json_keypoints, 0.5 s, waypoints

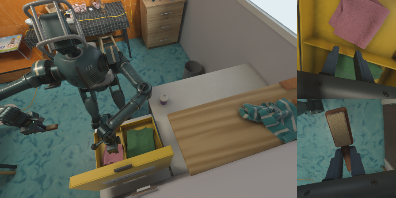R 353 -283 980, 0 0 -100, 100 -1 0, 15. L 560 98 893, 20 0 -98, -98 0 -20, 30. Base. Camera 759 266 1730, -49 11 -86, 27 96 -3
{"right": {"points": [353.2, -282.7, 1099.7, 336.1, -282.5, 979.7, 370.8, -282.9, 979.8]}, "left": {"points": [536.3, 98.0, 1010.2, 535.4, 98.0, 887.7, 584.1, 98.0, 897.4]}, "base": [0.0, 0.0, 0.000]}

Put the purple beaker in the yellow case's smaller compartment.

{"right": {"points": [353.1, -282.7, 1099.8, 343.4, -282.6, 979.8, 363.4, -282.8, 979.8]}, "left": {"points": [483.5, 89.7, 1039.5, 483.7, 89.7, 915.7, 542.4, 89.7, 930.6]}, "base": [-0.1, 0.0, 0.000]}
